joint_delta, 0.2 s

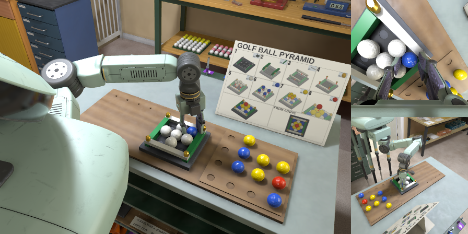R joints -31 108 79 107 72 88 -109, 653 -223 68, 6 -10 -99, 50 -86 12, 43. Torso joints 593. Base. Camera -50 -296 703, 75 14 -64, 22 -98 4

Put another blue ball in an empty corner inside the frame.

R500504495496495505502500
